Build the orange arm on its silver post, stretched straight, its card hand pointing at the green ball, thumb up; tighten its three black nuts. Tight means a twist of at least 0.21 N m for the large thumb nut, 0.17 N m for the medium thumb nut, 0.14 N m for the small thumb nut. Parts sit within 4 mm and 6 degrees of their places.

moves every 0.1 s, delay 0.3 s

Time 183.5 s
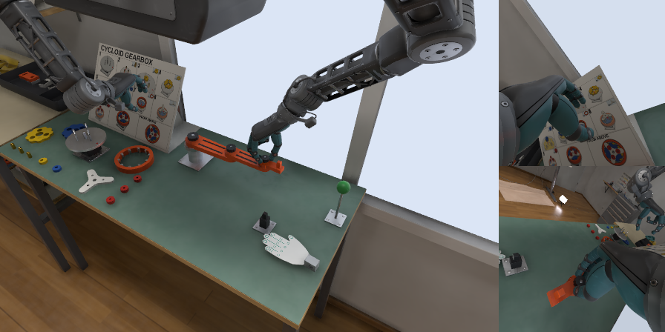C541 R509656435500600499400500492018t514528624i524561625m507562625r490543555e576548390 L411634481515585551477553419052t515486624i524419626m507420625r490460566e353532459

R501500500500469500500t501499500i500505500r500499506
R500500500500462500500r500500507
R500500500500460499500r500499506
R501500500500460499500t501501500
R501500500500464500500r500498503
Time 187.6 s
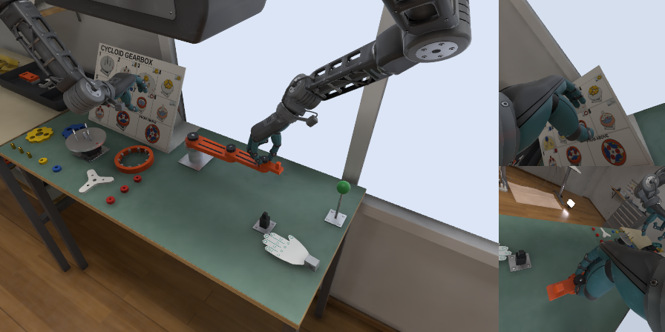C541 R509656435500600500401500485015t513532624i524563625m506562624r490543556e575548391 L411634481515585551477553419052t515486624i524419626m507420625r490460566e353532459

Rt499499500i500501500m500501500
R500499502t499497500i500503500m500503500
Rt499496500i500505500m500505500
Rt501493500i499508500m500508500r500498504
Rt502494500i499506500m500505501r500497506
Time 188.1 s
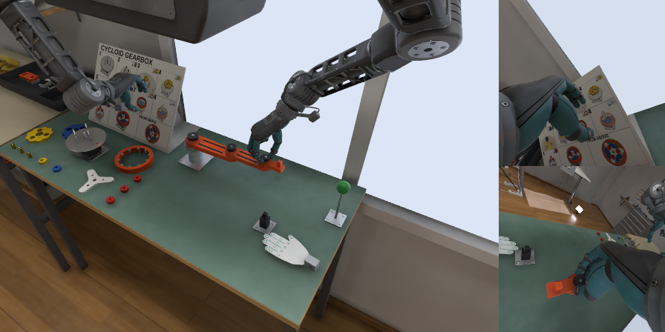C541 R510656436500600500404500474019t513530624i525564625m506563625r490543556e573549394 L411634481515585551477553419052t515486624i524419626m507420625r490460566e353532459

Rt502496500i499502500r500498508
Rt501499500
R500496500r500500504
R500489500m501501500
R501483500
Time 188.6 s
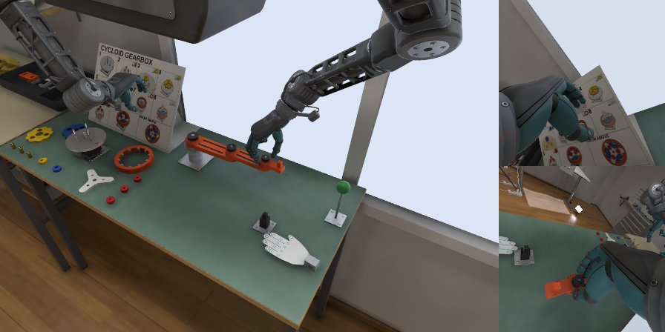C541 R510655437500600500403500474033t514523624i524571625m506570625r490540563e573549394 L411634481515585551477553419052t515486624i524419626m507420625r490460566e353532459

R501479500
R500481500
R500487500
R500494499
R500497500t501500500
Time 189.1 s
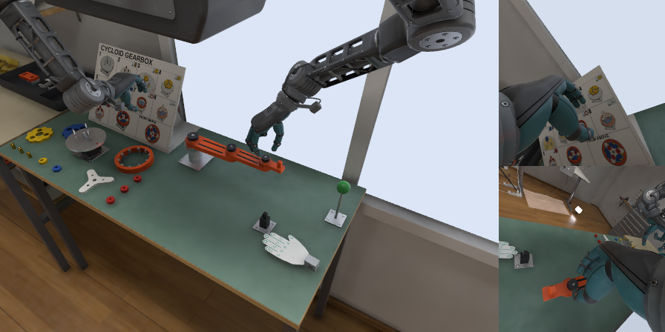C541 R510649437500600500403500474033t514523624i523570625m507571625r490540566e577545393 L411634481515585551477553419052t515486624i524419626m507420625r490460566e353532459

hold
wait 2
Ri500502501m500499500
Rt500492501i499511502m499491494
Rt500480502i496523502m498480479
Rt500470500i496530499m499474460
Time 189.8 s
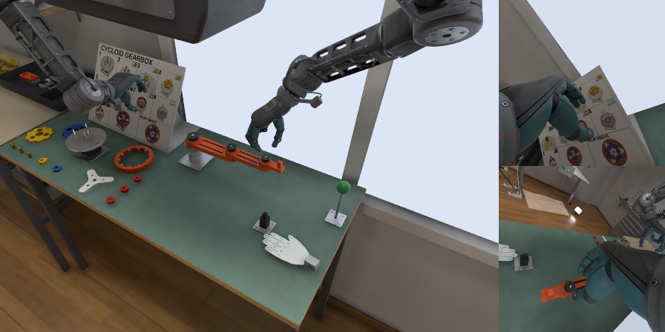C541 R510645436500600500403500474033t515523624i523570625m507571625r490540566e578542393 L411634481515585551477553419052t515486624i524419626m507420625r490460566e353532459

Rt500472497i494525496m501483458
Rt500483497i495513496m501494474
Rm501499490
Rm500500495
hold
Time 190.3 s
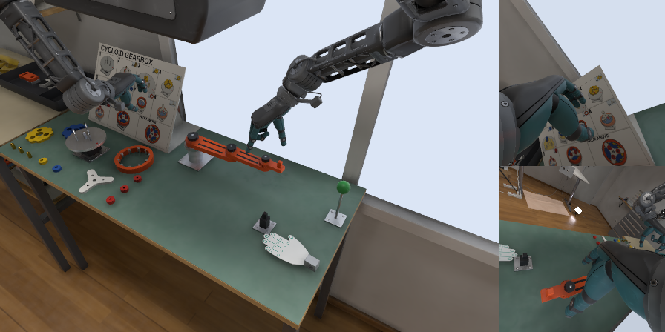C541 R510645437500600500403500474066t515492624i518602625m506544582r490540566e578543393 L411634481515585551477553419052t515486624i524419626m507420625r490460566e353532459

Rm500500497
hold
R501498495499502500500t500516501i499489500
R505493487496505499500
R511492476491510498500t500514501
R516497464487515497500t500511500i500491499
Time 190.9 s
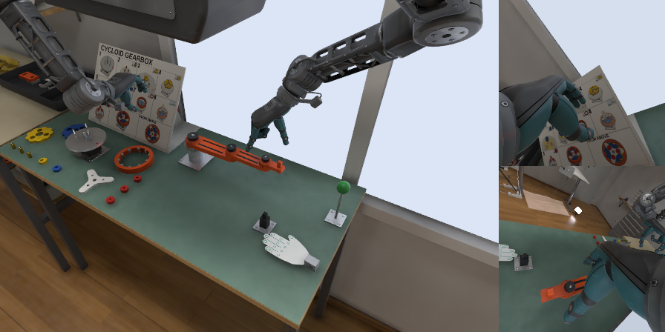C541 R510645436500600500403500474069t515488623i516601625m506544574r490540566e578543393 L411634481515585551477553419052t515486624i524419626m507420625r490460566e353532459

R519504453483519497500t500505500i500496500
R522510447481521499500t500515499i501487500m500500498r500500498
R524514445480522500500t500503500i500496500m500500499r500500501
R524518443479523502500t501513499i501486499m500500498r500500499
R524521444480523503500t500497500i500502500m500500501r500500501
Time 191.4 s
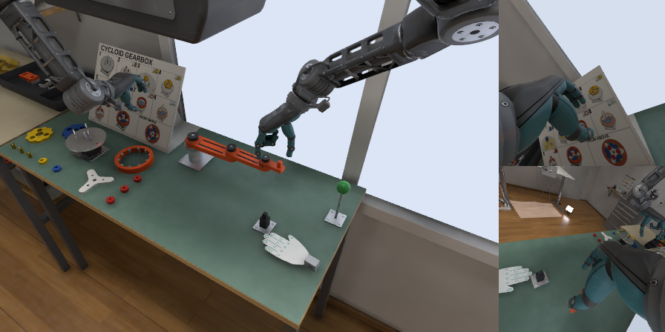C541 R516644421502598482400501495042t515508625i515585625m506544574r490540566e586539385 L411634481515585551477553419052t515486624i524419626m507420625r490460566e353532459

R525524444481522504500
R525527445481521506500r500500501
R525530447482521507500
R521532453485518507500
R517532462489514506500
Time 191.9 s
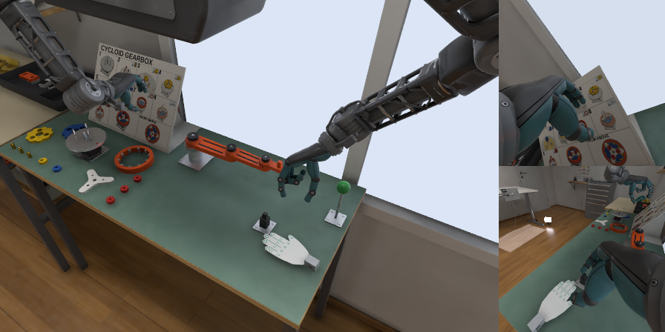C541 R528653391484585450406503534032t515515624i515579625m506544574r490540565e590542364 L411634481515585551477553419052t515486624i524419626m507420625r490460566e353532459

R510529476493510505500
R506524487496506502500
R502516494
R501507499500500500500
hold
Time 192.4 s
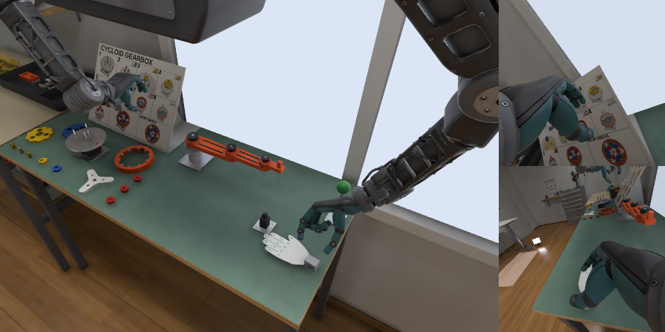C541 R537668369458568440420504560036t515512624i515581625m506544574r490540566e582554353 L411634481515585551477553419052t515486624i524419626m507420625r490460566e353532459

R500500500
hold
R500503500t500504500i500497500
R500509501499499499500t500510499i500491499m500500498r500500498
R499514501t500505500i500496500m500499500r499500500
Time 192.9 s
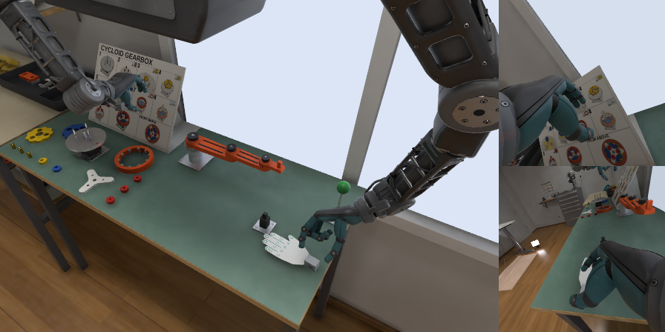C541 R538672368457567440421504561036t515512624i515581625m506544574r490540566e579558354 L411634481515585551477553419052t515486624i524419626m507420625r490460566e353532459

R499517501t501515498i501486498m500500498r500500498
R500517500t500498501i500502501m500500501r500500501
R500514500
R500510501t499495501i499505501
R500506500t500499500m500500501
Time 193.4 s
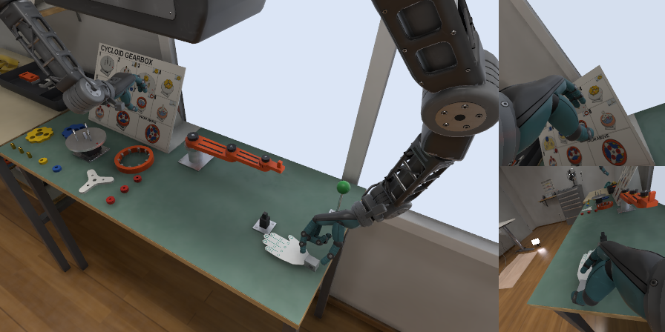C541 R538676368458567439421505561026t515519624i515575625m506543573r490540565e574562357 L411634481515585551477553419052t515486624i524419626m507420625r490460566e353532459

R500503500
R500501500
Ri500499500
Rt500505500i500494500
Ri500495500
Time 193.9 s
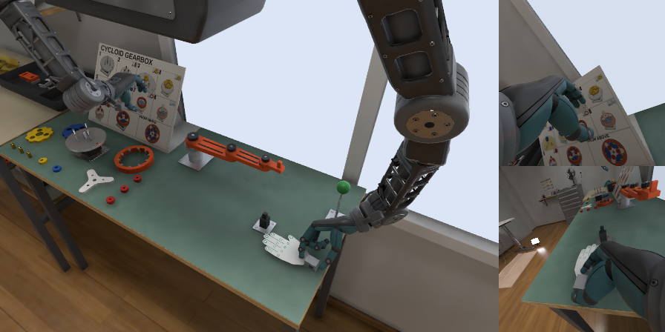C541 R538682368457567439421505561025t515519624i515575626m506543574r490540566e567567360 L411634481515585551477553419052t515486624i524419626m507420625r490460566e353532459

Ri500494500
Rt500504500i500494500
Rt500499500
Ri500494500
Rt500501500i499497499
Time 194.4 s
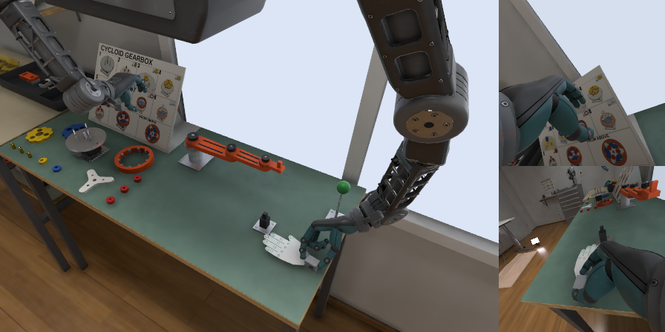C541 R538682368457567439421505561019t515523624i516571626m506543574r490540566e567567360 L411634481515585551477553419052t515486624i524419626m507420625r490460566e353532459

Rt501515497i501488496m500500498r500500499
Rt502527492i503478492m500500497r500500497
Rt503529491i504475491
Rt501519495i502482495m500500497r500500497
Rt500514497i501487497m500500497r500500497
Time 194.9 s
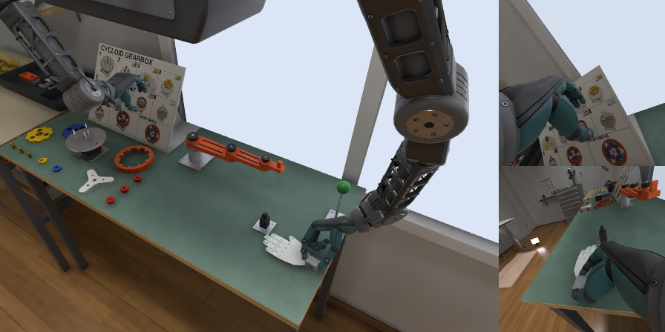C541 R538682368458567439421505561016t515524624i515566625m506544573r490540565e567567360 L411634481515585551477553419052t515486624i524419626m507420625r490460566e353532459

Rt501513497i501487496m500500497
R500501500t501516496i502485496m500500497r500500497
Rt502519495i503482494m500500497r500501497
Rt501516496i502485496m500500497
Rt501519495i502482494m500500497r500501497
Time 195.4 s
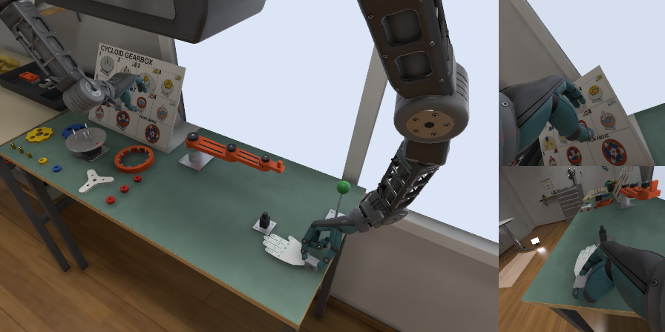C541 R538682368458567439421505561015t515525624i515567625m506544569r490540561e567567360 L411634481515585551477553419052t515486624i524419626m507420625r490460566e353532459

R500499500t502524493i503478492m500500497r500501498
R500494500t502527491i503475490m500501498
R500486502501498500500t502525492i503477492m500501498r500501499
R499476505503492498500t501516496i502485496r500501499
R497469510505487497500t501514497i502487497m500501499
